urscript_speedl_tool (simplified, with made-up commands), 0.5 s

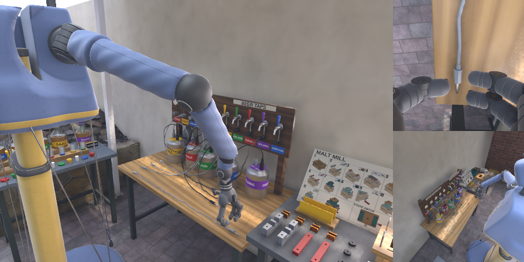R 181 790 1005, 16 98 -10, 69 -4 72, 23, tips 0 -23 159, 15 22 160, -15 22 160. Base. Camera 845, 1 31 95, 100 -2 0

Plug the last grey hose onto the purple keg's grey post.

speedl(in_tool([0.015, -0.004, 0.096, -0.02, 0.01, -0.01]), a=5)
rq_move(216)
set_thumb([0.000, 0.000, 0.000])
set_index([0.000, 0.000, 0.000])
set_middle([0.000, 0.000, 0.000])
set_base([0.000, 0.000, 0.000])
